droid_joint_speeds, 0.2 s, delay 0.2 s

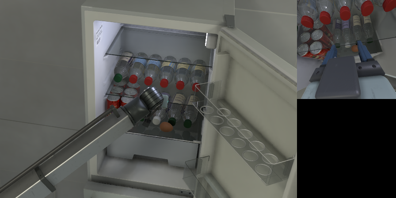R joints 4 116 265 308 39 -77 -45, 1140 57 1339, 58 58 -58, 71 -70 0, 67. Camera 292 -1008 2223, 51 67 -54, 82 -58 5

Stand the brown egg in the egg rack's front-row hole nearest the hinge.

[0.03, -0.15, 0.000, -0.001, 0.11, 0.08, -0.13, 0.29]
